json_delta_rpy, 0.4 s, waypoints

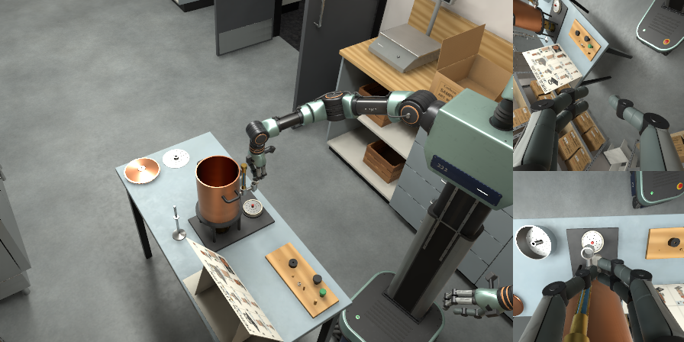R 384 -656 1043, -1 1 -100, 16 99 0, 0, tips 0 -8 145, 12 7 147, -12 5 146. L 419 193 1208, 22 -53 -82, -42 70 -57, 28, tips 0 23 145, 12 -22 147, -12 -22 146. Base. Camera 1246 203 2363, -49 -48 -73, -73 68 3

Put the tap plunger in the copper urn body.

{"right": {"position": {"x": -7.1, "y": -26.7, "z": -15.6}, "rotation": {"roll": -0.2, "pitch": -0.2, "yaw": -0.8}, "thumb": {"thumb_x": 0.0, "thumb_y": 3.0, "thumb_z": -1.2}, "index": {"index_x": 0.0, "index_y": -5.0, "index_z": -1.9}, "middle": {"middle_x": 0.0, "middle_y": -0.1, "middle_z": 0.0}}, "left": {"position": {"x": -0.1, "y": 0.0, "z": 0.0}, "thumb": {"thumb_x": 0.0, "thumb_y": 0.4, "thumb_z": 0.1}, "index": {"index_x": 0.0, "index_y": 0.1, "index_z": 0.1}, "middle": {"middle_x": 0.0, "middle_y": -0.1, "middle_z": -0.1}}, "base": {"forward": -0.2, "left": -0.1, "turn_left": 0.0}}
